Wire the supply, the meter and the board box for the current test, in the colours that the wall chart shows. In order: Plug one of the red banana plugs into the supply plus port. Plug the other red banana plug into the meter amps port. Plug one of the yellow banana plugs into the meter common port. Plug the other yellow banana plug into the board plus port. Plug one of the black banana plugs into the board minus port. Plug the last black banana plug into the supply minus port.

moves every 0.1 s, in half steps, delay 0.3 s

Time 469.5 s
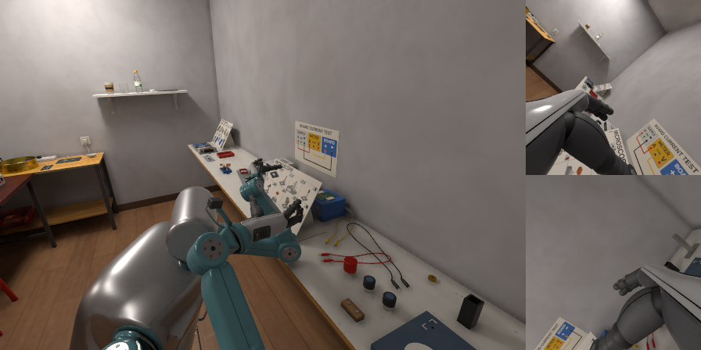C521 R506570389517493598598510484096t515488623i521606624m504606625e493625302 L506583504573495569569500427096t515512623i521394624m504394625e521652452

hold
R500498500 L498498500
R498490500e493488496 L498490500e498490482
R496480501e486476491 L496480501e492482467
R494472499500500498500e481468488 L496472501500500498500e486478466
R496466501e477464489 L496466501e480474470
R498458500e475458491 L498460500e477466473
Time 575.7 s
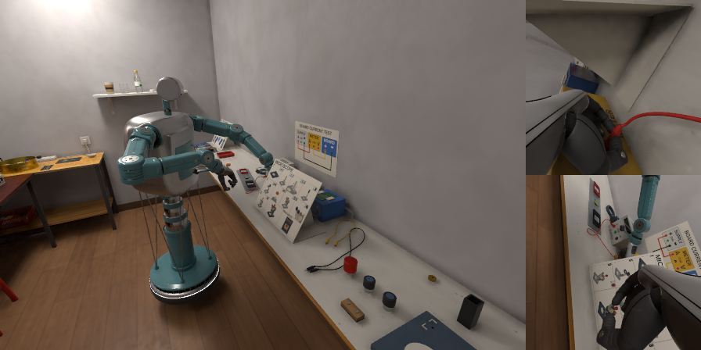C521 R460621524530594484547500588008t517530607i518563608m506544574e378572469 L527663610532594515458500591000t518465605i519444607m506457572e455580664

L502500500t502483490i503516489m500500497
L505498503
L507496504m500500497
L512494507
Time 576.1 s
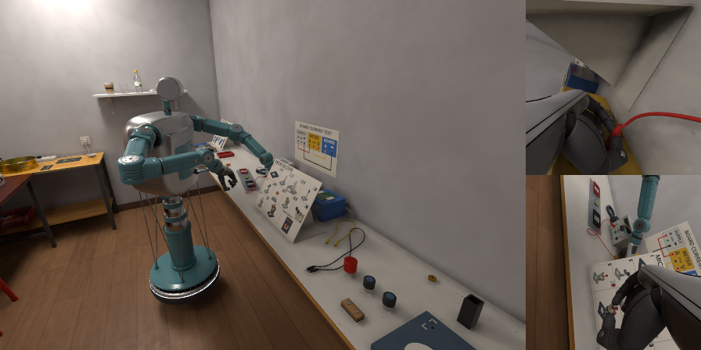C521 R460621524530594484547500588008t517530607i518563608m506544574e378572469 L527663610532594515458500591000t518465606i519444608m507457568e455580664

L512494509
Lm500499498
hold
hold
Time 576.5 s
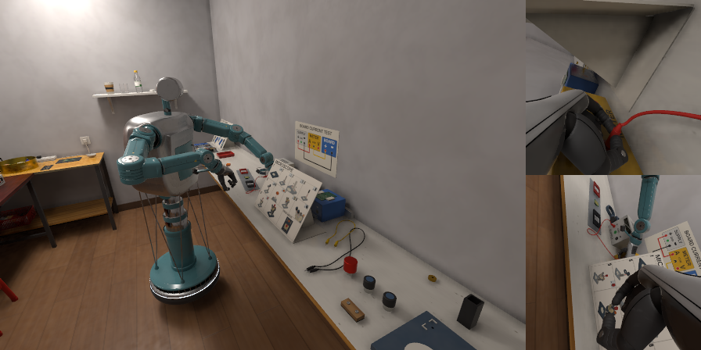C521 R460621523530594484547500588008t517530607i518563608m506544574e378572469 L527663610532594514459500591000t519465606i519444608m507456565e455581664

hold
L511496510
L511498512
hold
hold
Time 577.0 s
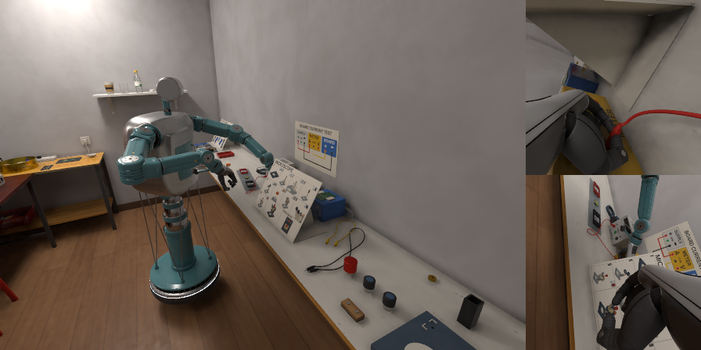C521 R460621523530594484547500588008t517530607i518563608m506544574e378572469 L527662610532594514459500591000t519465606i519444608m507455563e455582664

hold
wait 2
L506498507
L503498503
L500498500
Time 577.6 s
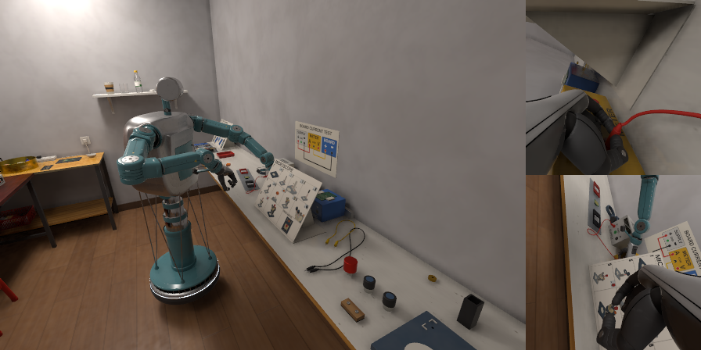C521 R460621523530594484547500588008t517530607i518563608m506544574e378572469 L528663610532594514459500591000t519465605i519444608m507455563e455582664

L498500499
L496500499
hold
hold
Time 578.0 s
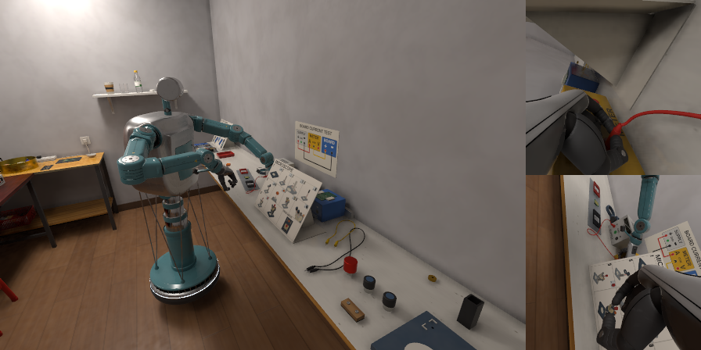C521 R460621524530594484547500588008t517530607i518563608m506544574e378572469 L528663610532594515458500591000t519465605i519444608m507455563e455582664

L500496498t501488494i503513492
L498490499t500496498i501505497
L497470495t500501500i500499500
L495446487499500502500t500501500
L496426464495500512500t501502500i500497500m500500501
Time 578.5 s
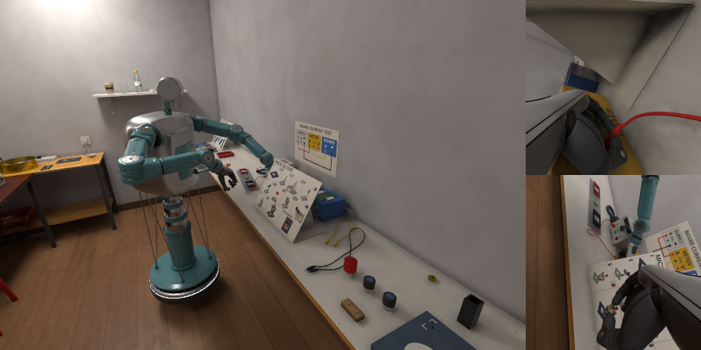C521 R461621524530594484547500588008t517530607i518563608m506544574e378572469 L528663610532594515458500591000t518464606i519444608m507455563e455581664

L496428448492500520500t500506500i499493500m500501505
L495438446492500518500t500504501m500502507e507478470
L497454460493500514500m500501507e504480474
L497474480m500500506
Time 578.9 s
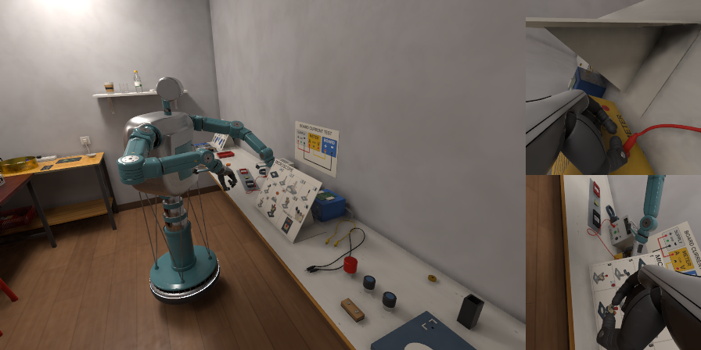C521 R460621524530594484547500588008t517530607i518563608m506544574e378572469 L527655608531594514458500591001t517465606i519443608m507455563e456575666

L500492492
hold
L500502500m500500502
hold
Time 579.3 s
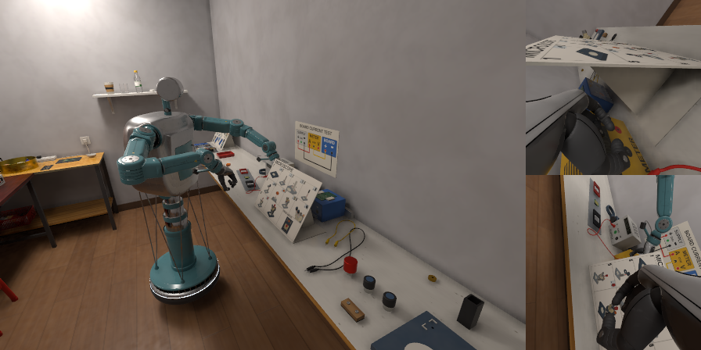C521 R460621524530594484547500588008t517530607i518563608m506544574e378572469 L525643598519598509458500591007t518469607i518437608m507457571e457571661

R501502498500504502500t500495501i499505500 L497498503499498502500t499506501i499495500
R505504495504510507500t499491501i498509499 L492496508496492507500t499509501i499491500
R511506493507518513500i499508499 L485494514495488512500
R514508490508524519500t499495500 L476494518492484516500t500505500
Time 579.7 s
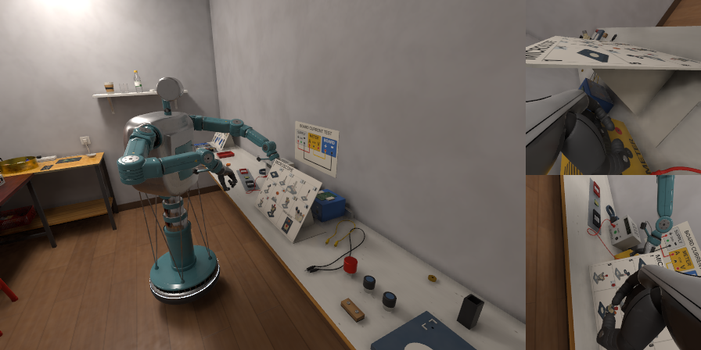C521 R460621524530594484547500588008t517530607i518563608m506544574e378572469 L525643598519598509458500591008t518470607i518437608m507457574e457571660

R516512488509528522500t500498499 L470492520491480521500t500502499
R515514486509530522500 L468490522489478521500
R515514484509530522500t500500499 L468490522489478521500
R515514484512530524500 L469492524489478521500
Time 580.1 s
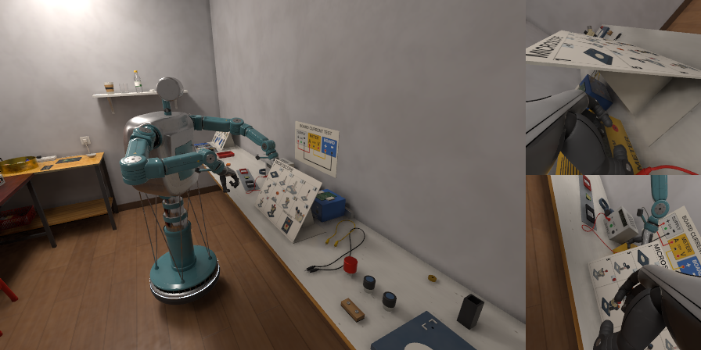C521 R462622522522596485555500583021t517522608i517572607m506544574e380573470 L523642600513599507453500588020t517478608i517428608m507457574e457569665

R517512486512530524500 L468492522489478523500
R517514486509530522500 L466492522487478524500
R517514486509530522500 L467490524487478522500
R515514484509530522500 L469490524489478521500e490484537
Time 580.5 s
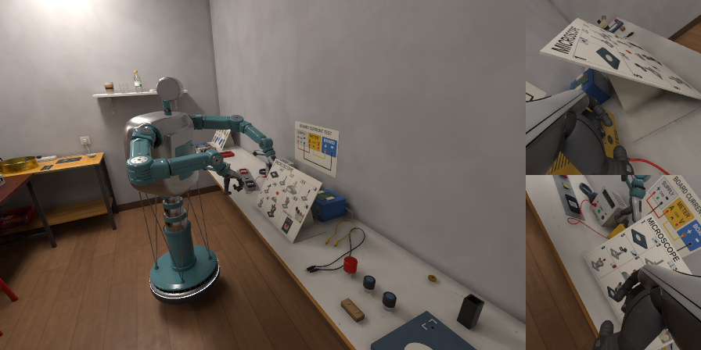C521 R464625520503599489571505570022t517521607i517572607m506544574e385574472 L516640604497600499439499579021t517479607i517428608m507457574e457566673

R515514484511530522500 L469492524489478523500
R514514482511530522500 L466492522489478523500
R514514482513530522500 L467492524489478521500
R515514484515530519500 L467492524489478521500
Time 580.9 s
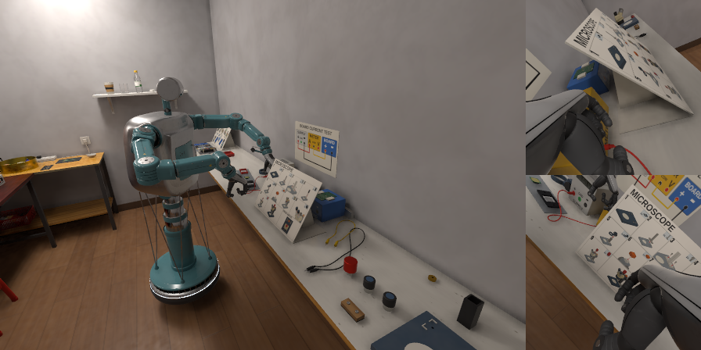C521 R467628516482598500584515551022t517521607i517572607m506544574e390575474 L507638609481597487426494567021t517479607i517428608m507457574e455564682

R514516482518530516500 L467494524489478523500
R514516482520530514500 L466492522489478523500
R512516481520530514500 L466492522489478521500
R512516481522530513500 L467492524487478522500
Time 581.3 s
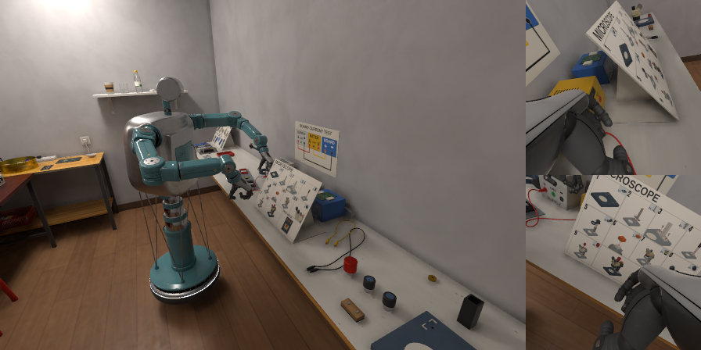C521 R469631513469594516591525534022t517521607i517572607m506544574e394577476 L500636614469592475418487555021t517479607i517428608m507457574e451562690

R512516483521530511500e503506503 L465494525487478522500e478494536
R512516483521530511500 L464494523489478523500
R510516481521530511500 L466492522489478523500
R510518481524530513500 L465494525489478523500
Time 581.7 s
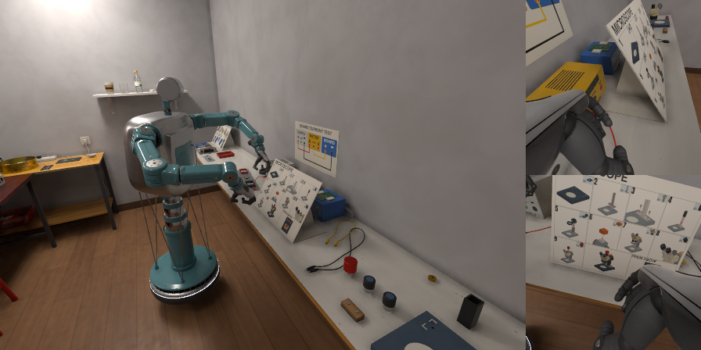C521 R472634510465586537594531518022t517521607i517572607m506544574e395580478 L492634618460583462412478542021t517479607i517428608m507457574e447562698

R510516483523530511500 L465494525489478521500
R510516483521530511500 L464494523489478521500
R510516483521530511500 L466494522489478521500
R508516484521530511500 L468494522488480519500
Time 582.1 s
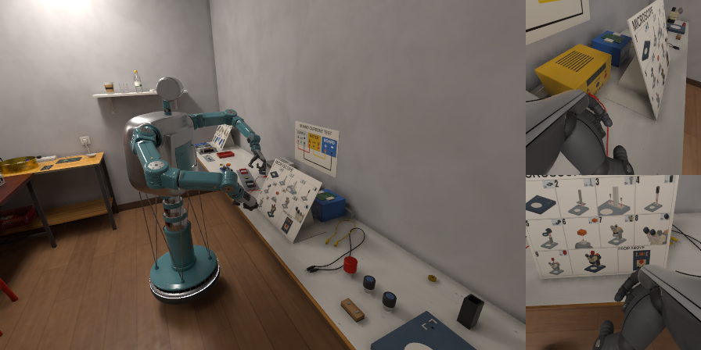C521 R475637507468575558593537503022t517521607i517572607m506544574e396582479 L485632623455573448411466530021t517479607i517428608m507457574e442560706

R507514486519526510500 L472494519490484517500
R506512490514518509500 L477496514493488514500
R505508495509512504500 L485498508496492509500
R501504498
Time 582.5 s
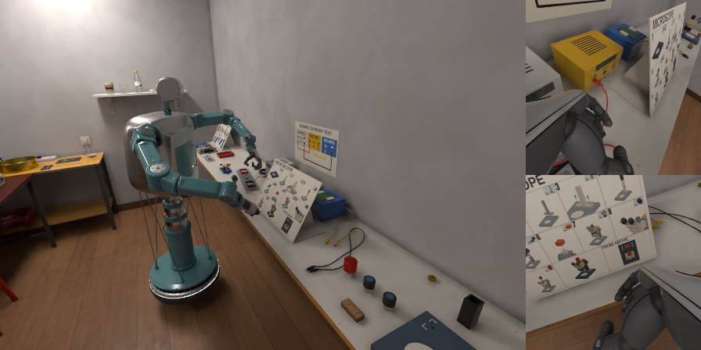C521 R477640505477562575588546489022t517521607i517572607m506544574e396585480 L478631627455561435413455519021t517479607i517428608m507457574e435561714

hold
hold
hold
B500498501
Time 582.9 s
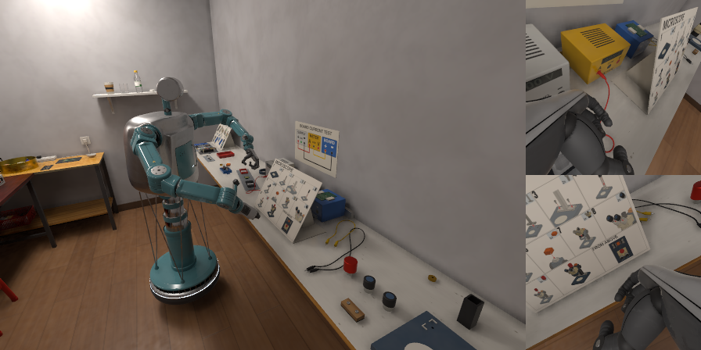C521 R478641504482555581585550485022t517521607i517572607m506544574e396587481 L475630629455555430415450515021t517479607i517428608m507457574e432561717

B502493505
B503485511
B505477516
B507469521
B509462527
